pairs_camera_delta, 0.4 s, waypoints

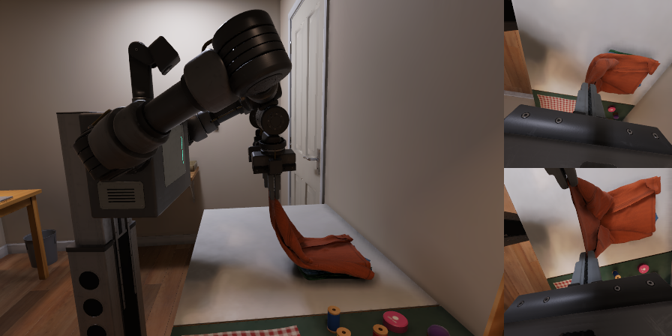R 62 73 766, 6 94 34, 100 -8 6, 3. L 52 50 884, 8 100 1, 99 -8 6, 3. Base. Camera 468, -2 -98 -18

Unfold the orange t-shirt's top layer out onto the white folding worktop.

R: position x=-2 y=-1 z=+0 rotation rx=+0.0 ry=+0.0 rz=-0.1 grip=+1 | L: position x=-1 y=-1 z=+0 rotation rx=+0.2 ry=+0.0 rz=-0.8 grip=+3 | base forward=+0 left=+0 turn_left=-0.1
